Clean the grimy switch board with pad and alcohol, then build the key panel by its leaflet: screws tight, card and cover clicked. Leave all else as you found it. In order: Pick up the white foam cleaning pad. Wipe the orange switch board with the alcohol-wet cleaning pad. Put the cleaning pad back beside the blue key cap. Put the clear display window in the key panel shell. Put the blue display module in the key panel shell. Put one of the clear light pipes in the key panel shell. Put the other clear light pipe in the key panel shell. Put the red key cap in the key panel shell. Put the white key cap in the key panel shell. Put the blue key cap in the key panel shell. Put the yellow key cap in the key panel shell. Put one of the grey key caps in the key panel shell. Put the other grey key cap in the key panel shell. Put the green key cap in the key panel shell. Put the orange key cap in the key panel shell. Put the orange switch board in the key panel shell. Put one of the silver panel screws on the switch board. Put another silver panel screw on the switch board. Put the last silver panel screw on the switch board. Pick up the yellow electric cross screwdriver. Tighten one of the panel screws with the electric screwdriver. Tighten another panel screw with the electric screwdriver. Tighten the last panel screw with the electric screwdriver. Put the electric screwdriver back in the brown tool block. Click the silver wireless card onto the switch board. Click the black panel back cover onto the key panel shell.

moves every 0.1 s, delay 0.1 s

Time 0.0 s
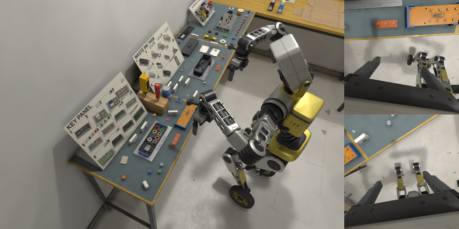C551 R598729510500600500568500573110e653686555 L544742428500600500568500573110e582700368

hold
R500498500 L500498500
R500494500e500494500 L500494500e500494500
R500488500e500487500 L500488500e500487500
R500482500e500482500 L500482500e500481500
R500478500e500479499 L500477500e500479500
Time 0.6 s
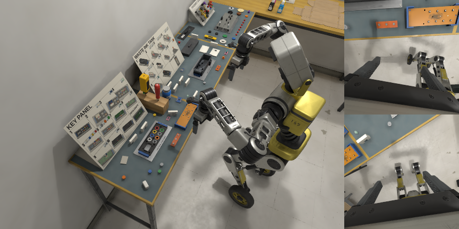C551 R597724510500600500568500573110e653681554 L544737428500600500568500573110e582695368

R500475500e500478499 L500474500e500478501
R500477500e500479499 L500477500e500479500
R500479500e500480500 L500480500e500481500
R500480500e500480500 L500481500e500481500
R500480500e500480500 L500480500e500480500
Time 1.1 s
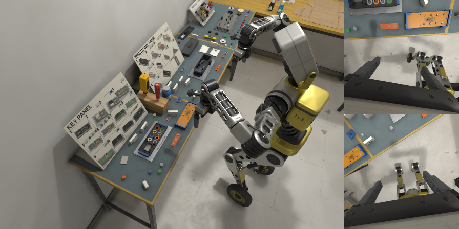C551 R597712510500600500568500573110e653672554 L544726428500600500568500573110e582686368

R500481500e500480500 L500481500e500480500
R500481500e500480500 L500480500e500480500
R500480500e500480500 L500480500e500480500
R500481500e500481501 L500481500e500480500
R500480500e500480500 L500480500e500480500
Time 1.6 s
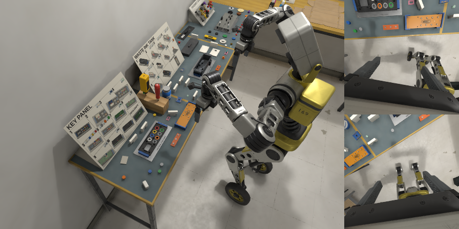C551 R598701510500600500568500573110e653658554 L544714428500600500568500573110e582673368

R500480500e500480500 L500480500e500480500
R500480500e500480500 L500481500e500480500
R500481500e500480500 L500481500e500480500
R500481500e500480500 L500480500e500480500
R500482500e500481501 L500482500e500481500
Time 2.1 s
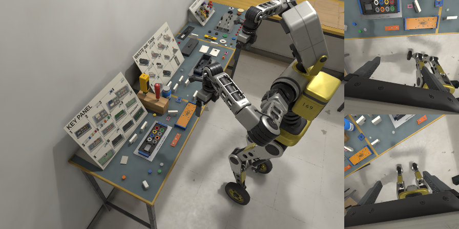C551 R598690510500600500568500573110e653647554 L544703428500600500568500573110e582662368

R500487500e499483502 L500487500e500482499
R500494500e499490501 L500494500
hold
hold
R500498500
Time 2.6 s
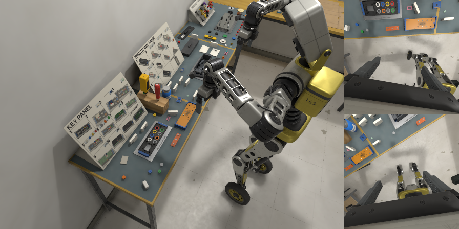C551 R597686510500600500568500573110e653643555 L544700428500600500568500573110e582657368

L500499500
hold
L499500500
L498504501
L496510502501498499500e493511500
L493517503502497498500e488519500
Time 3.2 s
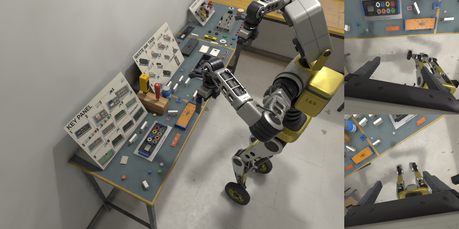C551 R598686510500600500568500573110e653643555 L543701428500600500568500574110e580659368

L490523506502497498500e484525501
L490529510501497498500e481528504
L490534514501497498500e478534508
L490538520501497498500e476538511
L493540526500498498500e474539517
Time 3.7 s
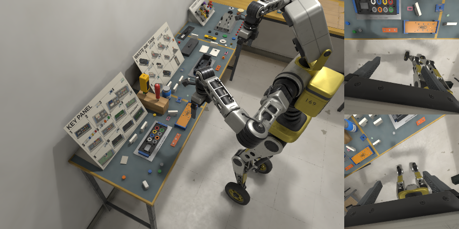C551 R598686510500600500568500573110e653643555 L538716434504600503563495577110e570676371

L495540531e475538522
L498539535499500499500e476538525
L501536539499501500500e478534529
L504532541499503502500e480529532
L506527540499503503500e484526531
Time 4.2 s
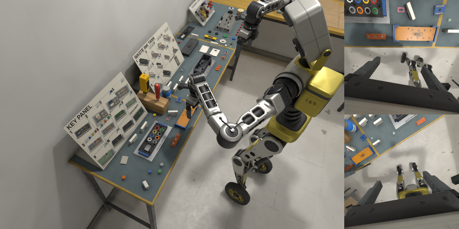C551 R597686510500600500568500573110e653643555 L537737452506600502563495577110e557695386

L507522537499503503500e487521529
L507517532500503503500e490516527
L507512526500503503500e493512522
L505508519500502502500e495508516
L503505511500501501500
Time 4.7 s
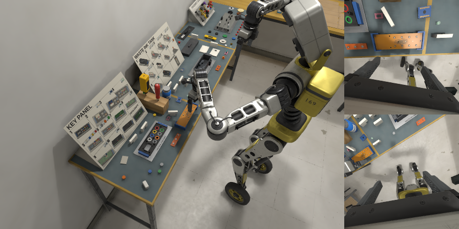C551 R598686510500600500568500573110e653643555 L540747469501600500567499574110e552703398

hold
hold
hold
B500500502
B500500510
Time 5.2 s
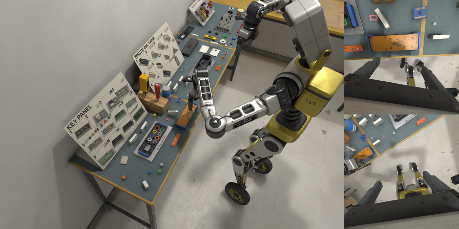C551 R598686510500600500568500573110e653643555 L541748471500600500568500574110e552704401

B500500522
B500500534
R499500499 L500500499 B500500545
B500500554
L500500499 B500500562
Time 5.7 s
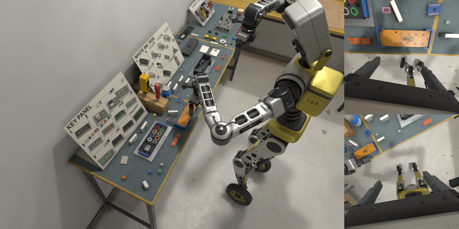C551 R593686503500600499561500579110e644643553 L541748459500600500560500580110e558704390

R500500499 B500500569
B500500574
B500500576
B500500576
B500500575
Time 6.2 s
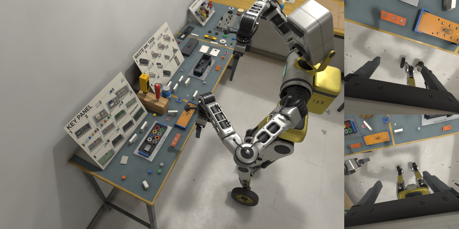C551 R584686482500600500538500593110e620643544 L545748426500600500537500593110e580704364

B500500572
B500500566
B500500559
B500500551
B500500541
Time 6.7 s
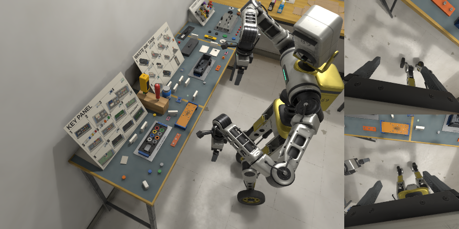C551 R580686459500600500510500599110e597643526 L559748394500600500510500599110e611704343

R500500501 B500500529
L500500501 B500500517
L499500502 B502500504
R500500501 B509500490
B521500476
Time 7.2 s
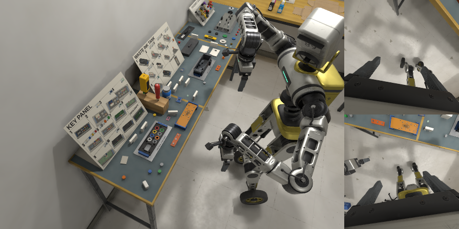C551 R580686452500600500503500600110e593643522 L564748386500600500503500600110e618704340

B535499463
B547498451
R497501502 L498501501 B555497441
B560496436
B561496434
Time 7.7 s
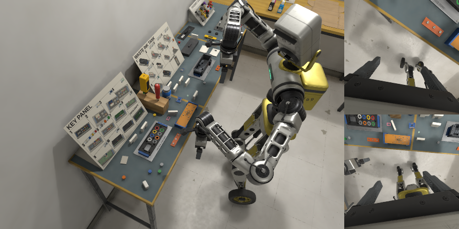C551 R560686467500600500518500598110e584643535 L534748405500600500518500598110e580704351

L500500501 B560496435
R501500500 B555497440
L500499500500501501500 B547498449
L501499499 B537499460
R502499498 B524499473
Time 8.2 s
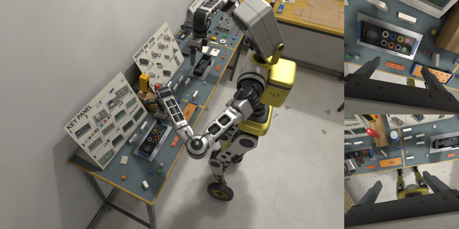C551 R534686497500600499540501592110e573643557 L494748442500600500540500591110e527704378

L501499498500499500500 B511499488
R502499498 L502499498
hold
hold
hold
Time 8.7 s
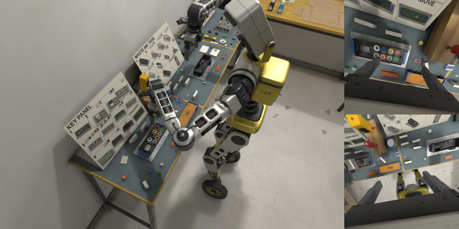C551 R530686503500600500545500589110e571643561 L487748450500600500544500590110e517704385

hold
hold
L499501492500498500460
L497502483500494500460
L494503469500489500460
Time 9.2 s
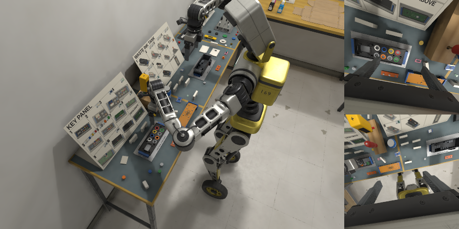C551 R530686503500600500545500589110e571643561 L487748449500600500543500590098e517704384

L492505456500485500484
L490506447500483500500
L489506444500481500500
L489506443500481500500
L489506443500481500500
